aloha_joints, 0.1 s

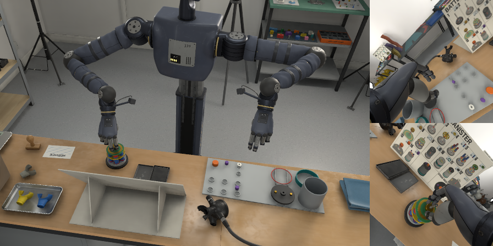R joints 47 58 -65 121 41 -61 43, 487 -189 102, 0 0 -100, 93 36 0, 17, tips 15 30 124, 24 61 125, 6 62 125, -9 40 60, -21 40 55. L joints 88 93 -88 128 67 -60 41, 440 379 234, 0 0 -100, -100 0 0, 31, tips 15 -24 125, 24 -70 126, 6 -70 125, -10 -40 66, -21 -39 59. Torso joints 830. Base. Camera 1375 335 1112, -73 -18 -66, -26 96 3
[1.531, 1.632, -1.536, 2.241, 1.161, -1.047, 0.717, 0.32, 0.015, -0.024, 0.125, 0.024, -0.070, 0.126, 0.006, -0.070, 0.125, -0.010, -0.040, 0.066, -0.021, -0.039, 0.059, 0.820, 1.008, -1.137, 2.105, 0.713, -1.067, 0.754, 0.18, 0.015, 0.030, 0.124, 0.024, 0.061, 0.125, 0.006, 0.062, 0.125, -0.009, 0.040, 0.060, -0.021, 0.040, 0.055, 0.830, 0.000, 0.000, 0.000]

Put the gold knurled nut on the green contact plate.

[1.530, 1.630, -1.537, 2.239, 1.161, -1.047, 0.716, 0.32, 0.015, -0.024, 0.125, 0.024, -0.070, 0.126, 0.006, -0.070, 0.125, -0.010, -0.041, 0.067, -0.021, -0.039, 0.059, 0.770, 0.873, -1.100, 2.142, 0.468, -1.439, 1.206, 0.03, 0.016, 0.042, 0.121, 0.023, 0.055, 0.123, 0.006, 0.056, 0.123, -0.009, 0.040, 0.058, -0.021, 0.039, 0.053, 0.830, 0.000, 0.000, 0.000]
